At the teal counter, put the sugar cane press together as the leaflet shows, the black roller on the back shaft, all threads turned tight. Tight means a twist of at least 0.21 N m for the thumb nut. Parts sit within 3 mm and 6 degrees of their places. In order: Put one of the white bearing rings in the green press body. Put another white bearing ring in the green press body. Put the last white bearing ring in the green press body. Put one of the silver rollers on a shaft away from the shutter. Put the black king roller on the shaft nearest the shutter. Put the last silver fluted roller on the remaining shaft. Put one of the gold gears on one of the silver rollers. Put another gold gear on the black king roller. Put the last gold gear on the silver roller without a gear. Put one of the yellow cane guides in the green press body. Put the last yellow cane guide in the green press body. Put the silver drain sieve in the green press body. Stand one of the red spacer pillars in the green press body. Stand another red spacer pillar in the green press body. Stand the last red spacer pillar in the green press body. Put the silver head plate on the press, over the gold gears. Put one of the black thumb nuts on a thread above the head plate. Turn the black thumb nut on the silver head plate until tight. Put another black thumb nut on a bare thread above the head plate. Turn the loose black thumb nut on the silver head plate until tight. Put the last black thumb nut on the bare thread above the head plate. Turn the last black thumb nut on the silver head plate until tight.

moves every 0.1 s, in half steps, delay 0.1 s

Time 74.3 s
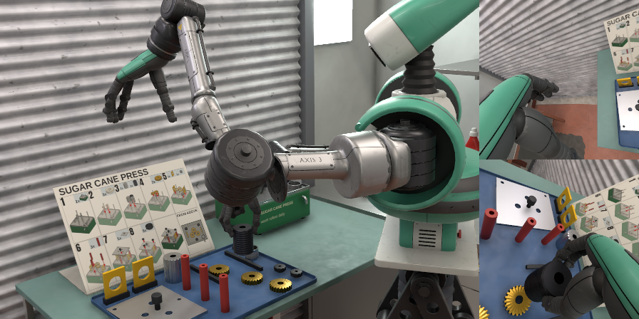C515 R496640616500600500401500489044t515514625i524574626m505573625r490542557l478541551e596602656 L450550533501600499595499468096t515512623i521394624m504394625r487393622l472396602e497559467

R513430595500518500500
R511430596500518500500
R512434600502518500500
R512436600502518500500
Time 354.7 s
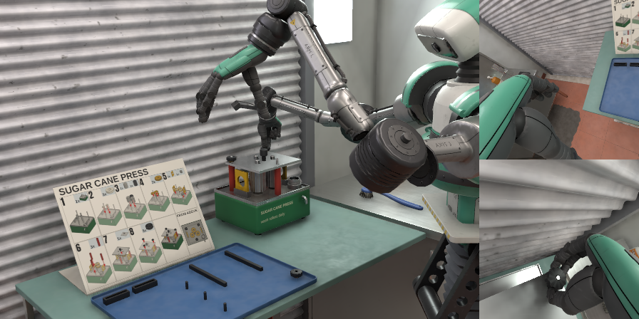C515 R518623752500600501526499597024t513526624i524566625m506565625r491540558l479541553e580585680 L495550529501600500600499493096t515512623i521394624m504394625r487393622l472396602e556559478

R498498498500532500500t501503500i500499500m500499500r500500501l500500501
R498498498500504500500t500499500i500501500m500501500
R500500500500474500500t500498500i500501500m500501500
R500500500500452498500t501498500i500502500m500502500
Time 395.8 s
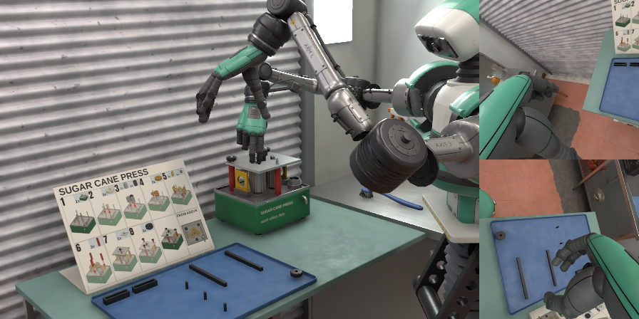C515 R511601632492597523503523403039t515519624i524574625m506573625r490540566l479540559e581566685 L495550529501600500600499493096t515512623i521394624m504394625r487393622l472396602e556559478

R583526430476436482500e498490498
R572518447479448483500e498490498
R558516461481462487500e500490502
R540506475486474490500e500494500
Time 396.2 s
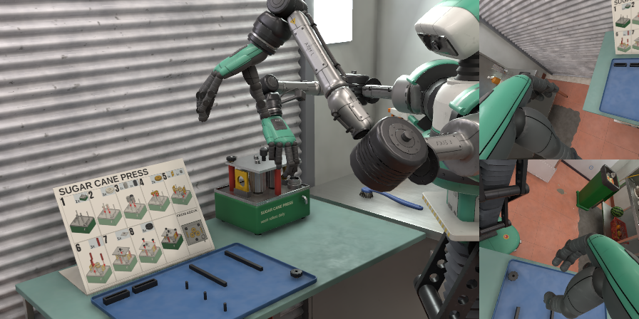C515 R527606619497600506545507411039t515519624i524574625m506573625r490540566l479540559e581563684 L495550529501600500600499493096t515512623i521394624m504394625r487393622l472396602e556559478

R524504486491486494500e498498498
hold
hold
hold
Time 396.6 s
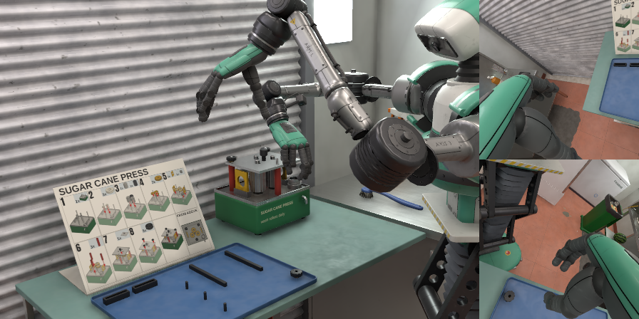C515 R532606616500600500553501415039t515519624i524574625m506573625r490540566l479540559e581563684 L495550529501600500600499493096t515512623i521394624m504394625r487393622l472396602e556559478

hold
R502518500m500501500
R502538500t500498500i500503500m500503500
R502566500
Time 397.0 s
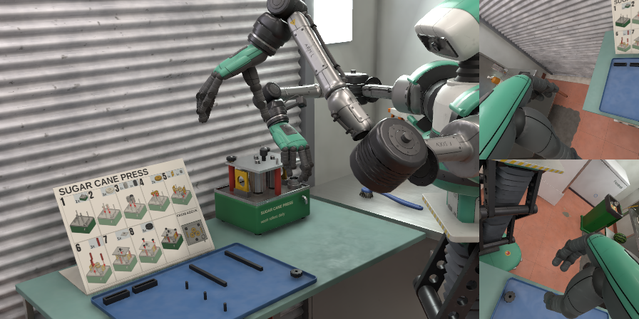C515 R532610615500600500552500415040t515519624i524574625m506574625r490540566l479540559e581565684 L495550529501600500600499493096t515512623i521394624m504394625r487393622l472396602e556559478

R500582500498498500500
R500596500e499532496
R500600500e497530494
R500604500e497532492
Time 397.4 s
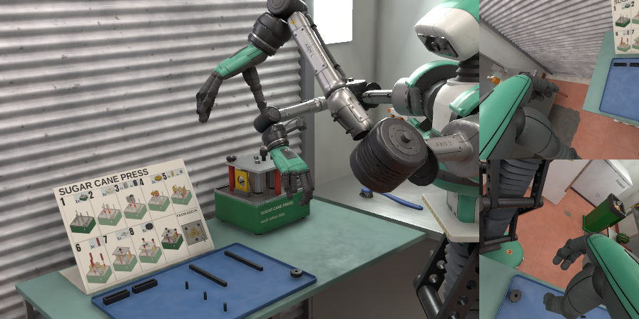C515 R532628616500600500553500415044t515518624i524577625m506576625r490540566l479540559e581571684 L495550529501600500600499493096t515512623i521394624m504394625r487393622l472396602e556558478

R502606500e496536491
R502602500e494536487
R502602500e493538485
R500604500e493542481
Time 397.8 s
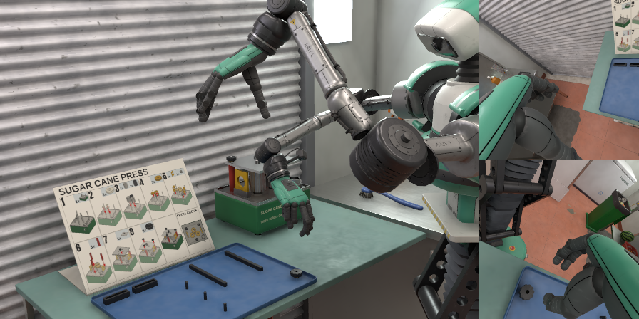C515 R532650615500600500553500415044t515518624i524577625m506576625r490540566l479540559e579578681 L495550529501600500600499493096t515512623i521394624m504394625r487393622l472396602e556559478

R500600498e492540479
R500590498e492536477
R500578500e492532479
R500546500
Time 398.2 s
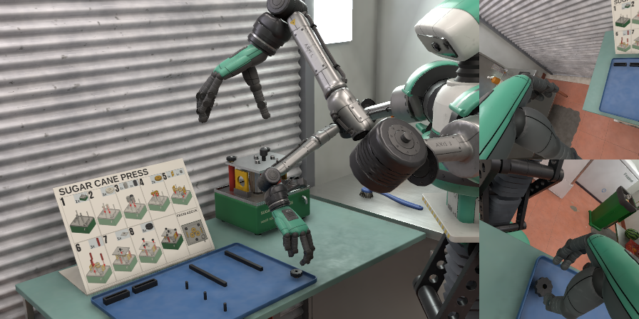C515 R532667615500600500553500415044t515518624i524577625m506576625r490540566l479540559e578584677 L495550529501600500600499493096t515512623i521394624m504394625r487393622l472396602e556559478

R502518500500502500500
hold
hold
R500498500
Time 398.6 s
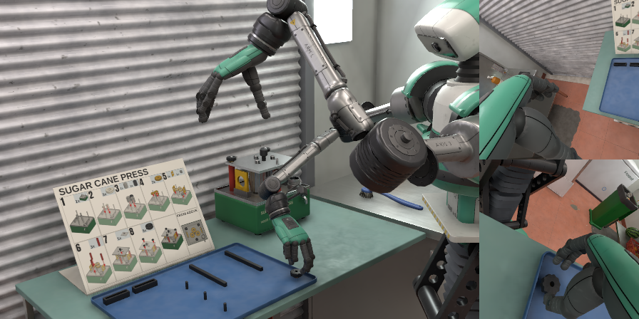C515 R532671615500600500553500415044t515518624i524577625m506576625r490540566l479540559e577587676 L495550529501600500600499493096t515512623i521394624m504394625r487393622l472396602e556559478

hold
hold
R498498500
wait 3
R495510497
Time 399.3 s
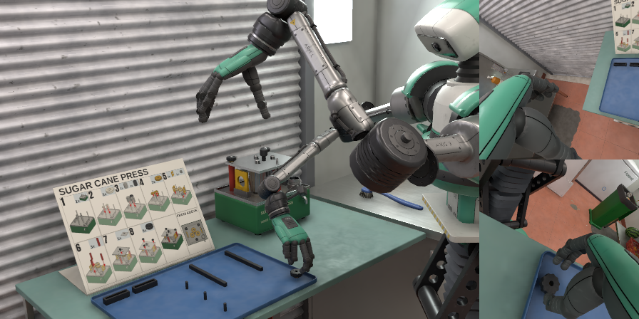C515 R532671615500600500553500415044t515518624i524577625m506576625r490540566l479540559e577587676 L495550529501600500600499493096t515512623i521394624m504394625r487393622l472396602e556559478

R491520495t500502500i500498500m500498500
R493526497t500505500i500496500m500496500
R496524501500500502500i500496500m500496500
R500516500i500496500m500496500
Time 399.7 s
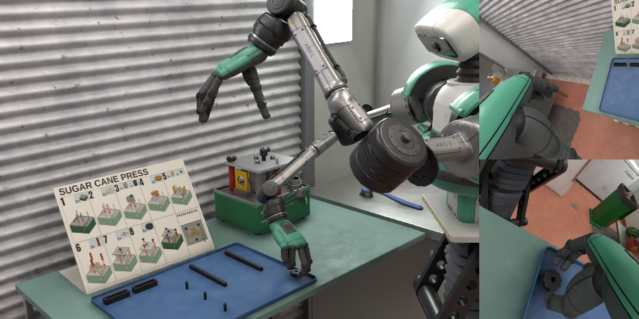C515 R530675615500600500553500415037t515521624i524573625m506573625r490540566l479540559e576589673 L494550529501600500600499493096t515512623i521394624m504394625r487393622l472396602e556559478

Rt500503500i500496500m500496500
Ri500496500m500496500
Rt500503500i500496500m500496500
Ri500496500m500496500
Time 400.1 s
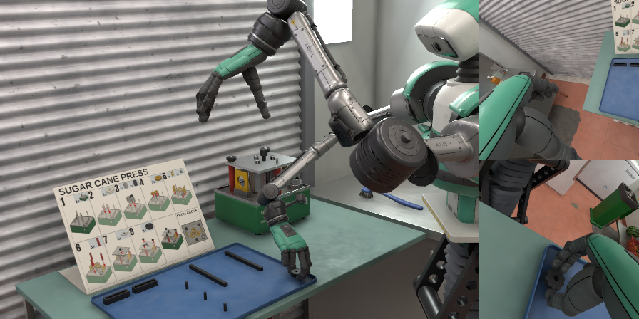C515 R531676615500600500553500415030t515524624i524569625m506568625r490540566l479540559e576590673 L495550529501600500600499493096t515512623i521394624m504394625r487393622l472396602e556559478

Rt500503500i500496500m500496500
Rt500498500i500501500m500496500
Rm500496500
Rt500502500i499498500m500500499
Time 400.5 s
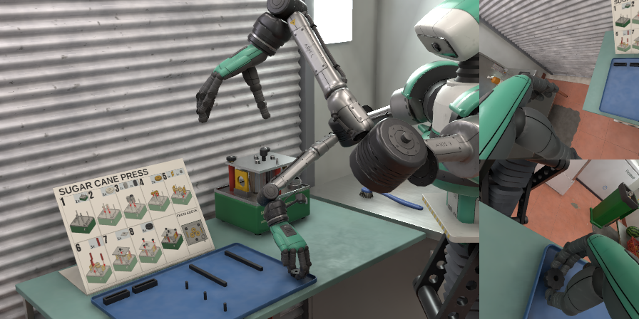C515 R530676615500600500553500415028t515523624i524568625m506565625r490540566l479540559e576590673 L495550529501600500600499493096t515512623i521394624m504394625r487393622l472396602e556559478

Rt501508499i499495499m500498499r500500499l500500499
Rr500500497l501500497
Rt500506499
Rt500507499i500496499m500497499r500500497
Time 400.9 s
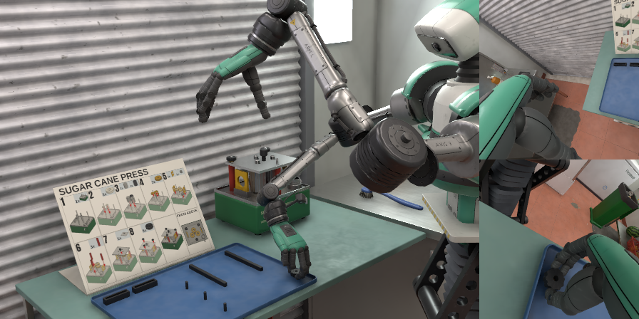C515 R530676615500600500553500415026t515525624i523567625m506564625r490540564l479540557e576590673 L495550529501600500600499493096t515512623i521394624m504394625r487393622l472396602e556559478

R502500500t500508498r500500497l500500498
Rl500500498
Rt501509498i499495499m500496499r500500497l500500498
Rr500500497l500501498
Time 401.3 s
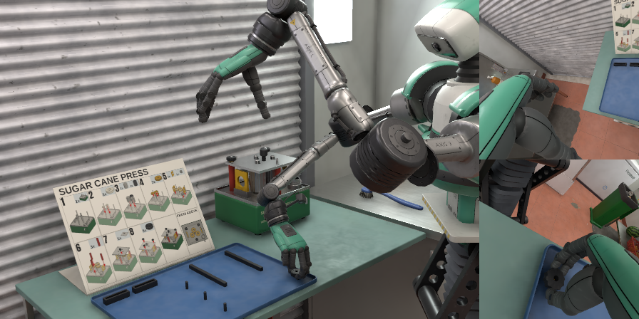C515 R531676615500600500553500415025t514525624i524566625m506564625r490540561l479540554e576590673 L495550529501600500600499493096t515512623i521394624m504394625r487393622l472396602e556559478

R500488502
R499466506r500501497l500501498
R498444525500506500500
R498434555500514500500
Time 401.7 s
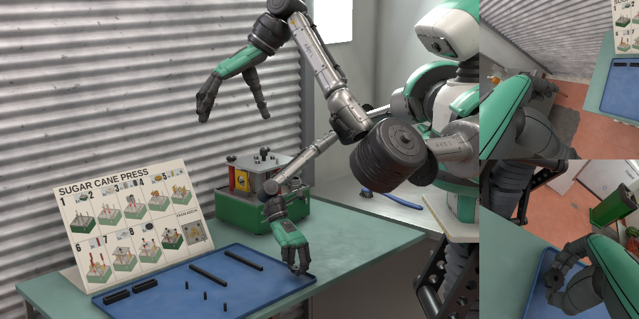C515 R530670617499600500552500414025t515525624i524566625m506564625r491541557l479541552e578587676 L494550529501600500600499493096t515512623i521394624m504394625r487393622l472396602e556559478

R498432582500522500500r499501499l500501499e542456555
R497432596500526500500t502510498i499494499m500495498
R495434600500528498500t502511498r499501499
R495436600500528498500t502512498i499493499m499494498r500502499
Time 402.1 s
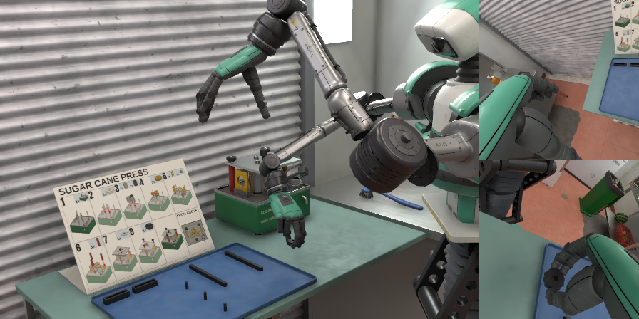C515 R530657635499600500536500407025t515525624i523566626m507564625r490542556l478542551e588579687 L495550529501600500600499493096t515512623i521394624m504394625r487393622l472396602e556559478

R495434598500526498500i499493498
R495434598500526500500t501512497
R495434600500526500500
R495434600502528500500
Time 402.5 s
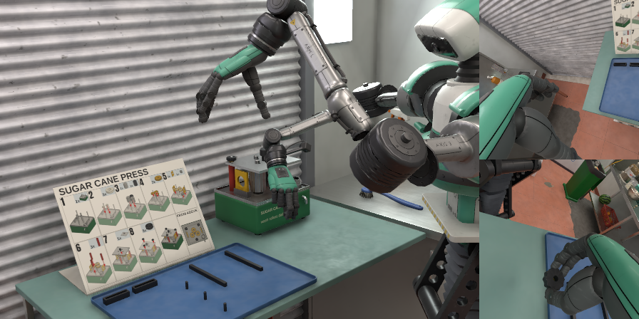C515 R529643655499600500518500402025t515525624i523566625m506563625r490543556l478542551e599573694 L495550529501600500600499493096t515512623i521394624m504394625r487393622l472396602e556559478

R495434600502528498500e533470516
R495436600500526498500
R494434601500526500500
R495436598502526500500
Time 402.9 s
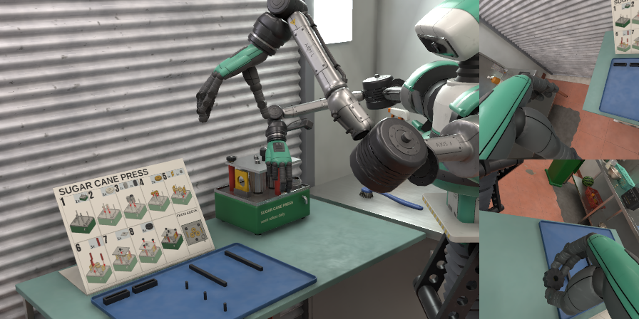C515 R528630675499600500499500400025t515525624i523566625m506563625r490543556l478542551e605568697 L495550529501600500600499493096t515512623i521394624m504394625r487393622l472396602e556559478

R495436598502526500500
R495434600500526500500
R495434600500528500500
R495434598502528500500
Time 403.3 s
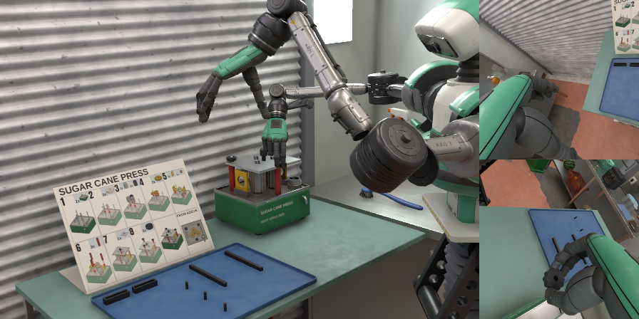C515 R527617696499600500480500402025t515525624i523566625m506563625r490543556l478542551e607566698 L495550529501600500600499493096t515512623i521394624m504394625r487393622l472396602e556559478

R494446590502524500500t500512497m500496498
R494464578502520498500
R496484556502516498500
R499494527502508500500
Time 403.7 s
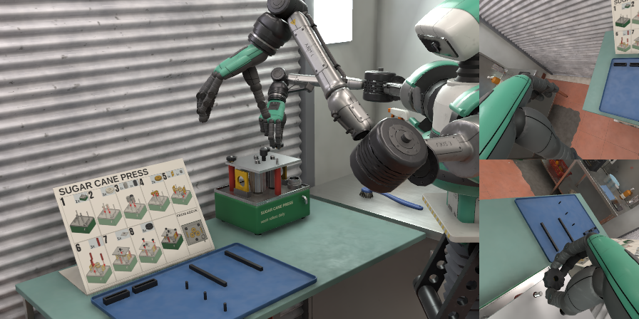C515 R526609712500600500466500406025t514525624i523566625m506564625r490543556l478542551e602564696 L495550529501600500600499493096t515512623i521394624m504394625r487393622l472396602e556559478

hold
hold
hold
R498518500502500498500
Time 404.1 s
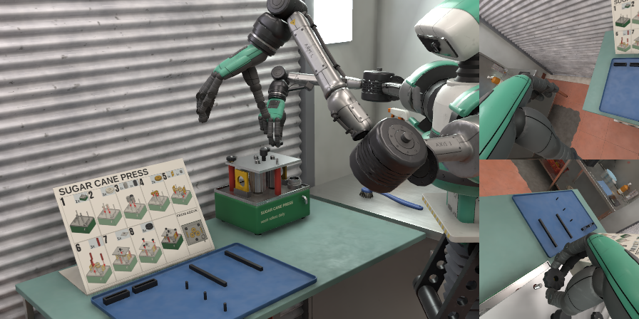C515 R526609713500600500465500406025t514525624i523566625m506564625r490543556l478542551e602564696 L495550529501600500600499493096t515512623i521394624m504394625r487393622l472396602e556559478

R498536502503500495500e494498499
R498544502503500495500e491502497
R498538502504500497500
R498526498
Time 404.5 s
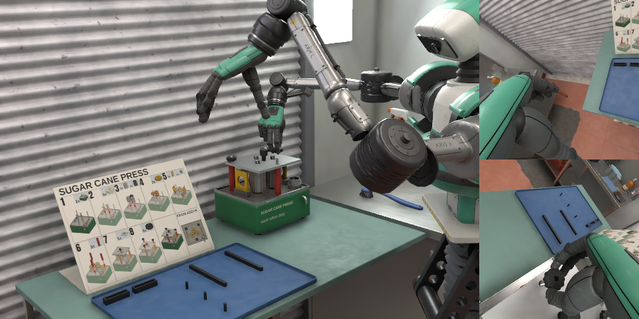C515 R525616713503600502465503406025t514525624i523566625m506564625r490543556l478542551e601565696 L494550529501600500600499493096t515512623i521394624m504394625r487393622l472396602e556559478

R498514498
R498506498
R498506498
R498506498
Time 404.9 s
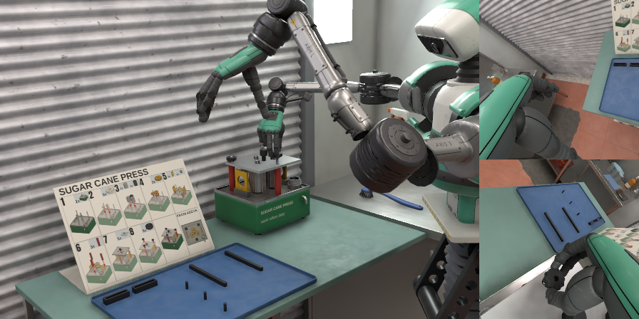C515 R525619713503600503465504406025t514525624i523566625m506564625r490543556l478542551e600566695 L495550529501600500600499493096t515512623i521394624m504394625r487393622l472396602e556559478

R498506498
R498504500
R500504500
R502504500
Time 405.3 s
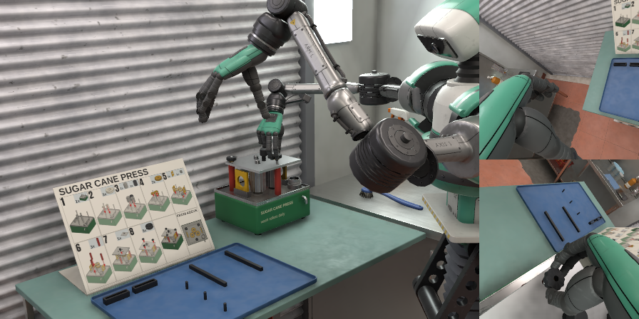C515 R525620713503600503465504406025t514525624i523566625m506564625r490543556l478542551e600566695 L495550529501600500600499493096t515512623i521394624m504394625r487393622l472396602e556559478

hold
hold
hold
R500506500
R500512500498500500500
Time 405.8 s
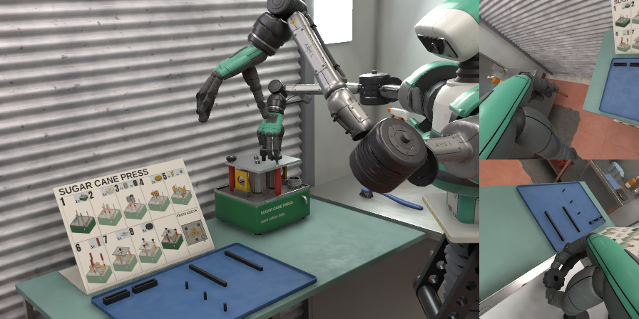C515 R525621713503600503465504406025t514525624i523566625m506564625r490543556l478542551e600566695 L495550529501600500600499493096t515512623i521394624m504394625r487393622l472396602e556559478

R500514500498500502500
R500512500498500502500
R502508500
hold
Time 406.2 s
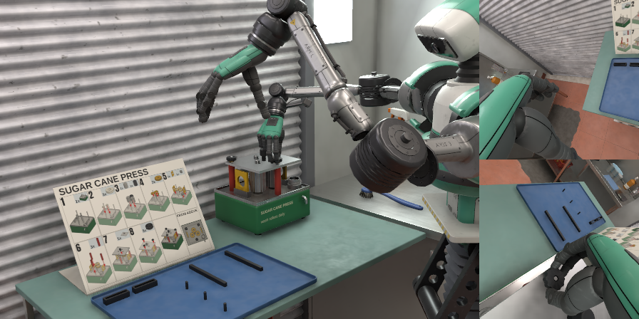C515 R525623713502600502465502406024t514525624i523566625m506564624r490543556l478542551e600567695 L495550529501600500600499493096t515512623i521394624m504394625r487393622l472396602e556559478

Rt501513497m500497499
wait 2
R500502502500542502500t502516496i499492498m500495499
R502502502499584504500t502517496i499491498
R504500501499608504500
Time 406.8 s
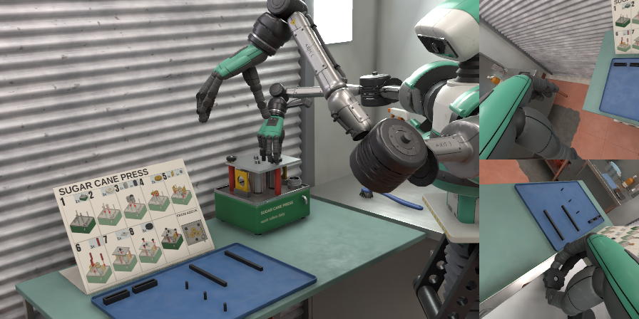C515 R525623713501600502449502414024t514526624i523566625m506564625r490543556l478542551e610566698 L494550529501600500600499493096t515512623i521394624m504394625r487393622l472396602e556559478

R504502501498610502500m500494498
R502502500498604502500
R502502498500598502500
R502502498500592502500
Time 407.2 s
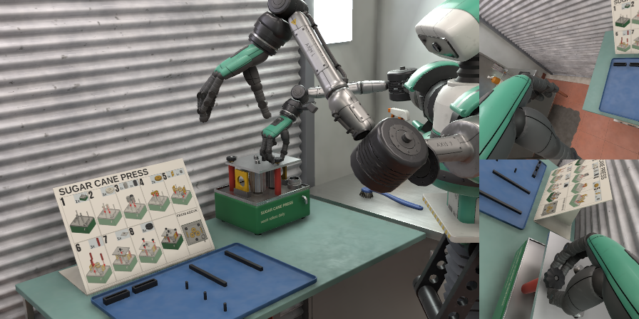C515 R525623713500600501405501470024t512526624i524566626m506564625r490543556l478542551e628563700 L495550529501600500600499493096t515512623i521394624m504394625r487393622l472396602e556559478

R500502498500588502500t505516496
R500502498500580500500t504512497i499493498m500495498
R499502496500552500500t501504499i500498499m500498499
R499502496500516502500t500499500i500501500m500501500
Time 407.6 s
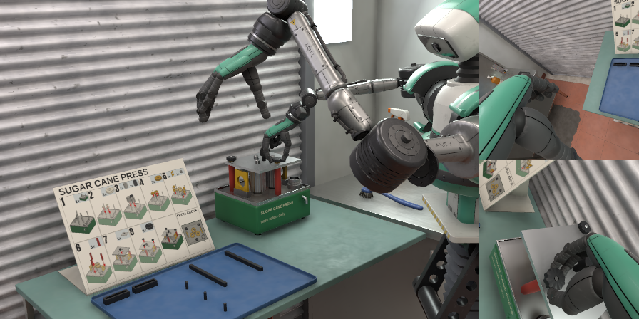C515 R525623713501600501402500522024t512526624i524566626m506564625r490543556l478542551e632562700 L495550529501600500600499493096t515512623i521394624m504394625r487393622l472396602e556559478

R499502496500472500500t500499500m500501500
R500502498500436498500t501498500i500502500m500502500
R500500500500418500500t501498500i500502500m500502500
R500498500500412500500t500497500i500504500m500503500
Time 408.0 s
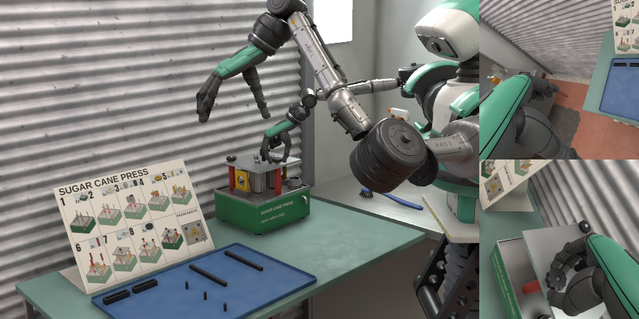C515 R525623713501600501400501503029t512524624i524568625m506567625r490543556l478542551e630562700 L495550529501600500600499493096t515512623i521394624m504394625r487393622l472396602e556559478

R500498500500408500500m500503500
R498498500498400500500t500499500
R498500500498390500500t501500500m500502500r500499502l500500503e401516493
R498500500500380500500t503505501i500494500m501495500r500497510l501497509
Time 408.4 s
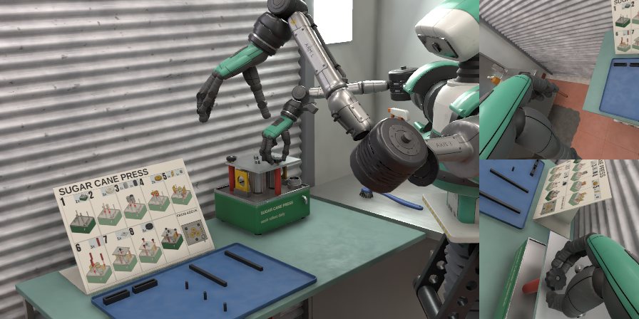C515 R525623713500600501419501441034t512522624i524571626m506570625r490543556l478542551e617566700 L495550529501600500600499493096t515512623i521394624m504394625r487393622l472396602e556559478

R498496500500378500500r500497510l501497508
R500500498500396498500t502505500i500494500
R502500498500440498500t501506500i500499500m500499500
R504500499502496498500t500507498i499496499m500498499
